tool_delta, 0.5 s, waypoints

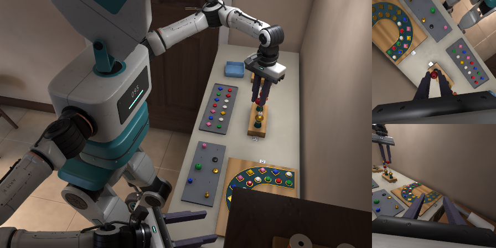R 53 809 448, 89 31 32, 34 0 -94, 60. L 264 799 945, -1 100 0, -71 0 71, 24. Base. Camera 990, 0 70 72, 100 0 0

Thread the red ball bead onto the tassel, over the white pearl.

L460505498500499496497 B500500500
